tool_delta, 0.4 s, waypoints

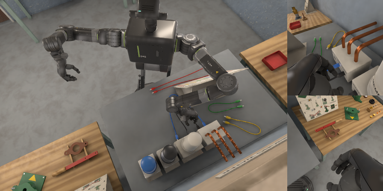R -456 887 548, 45 88 14, -52 39 -76, 28, tips 15 25 124, 21 69 125, 4 68 125, -12 69 122, -28 71 110. L 234 1113 306, 15 89 -43, -95 0 -32, 16, tips 15 -25 124, 15 -69 125, 6 -44 74, -10 -40 66, -22 -39 60. Base. Camera 2089, -6 91 41, 100 6 0

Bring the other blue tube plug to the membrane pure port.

R500500500500500500501t500500500i500500500m500500500r500500500l500500500 L478582534494509514499t500500500i500500500m500500500l500500500 B500500500
